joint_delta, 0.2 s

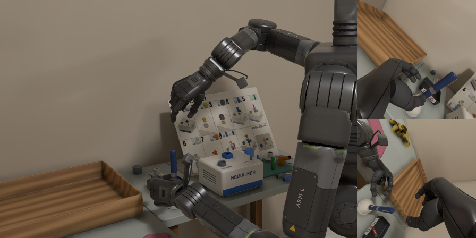R joints 108 35 -98 125 59 -65 30, 435 -43 296, 44 -24 -87, 49 87 0, 29, tips 15 16 125, 15 77 126, 6 43 74, -10 40 66, -21 39 60. L joints 6 16 -27 102 45 -23 53, 471 -5 105, 21 -95 -23, -98 -21 0, 37, tips 15 -21 125, 24 -73 126, 7 -73 126, -10 -40 66, -22 -39 60. Torso joints 339. Base. Camera -38 1088 600, 38 -89 -25, -92 -38 -5

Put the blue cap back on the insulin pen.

R500500500500499500500501t500500500i500501500m499500500l500500500 L475475552554413417534499t500500500i500500500m500500500r500500500l500500500 B500500500
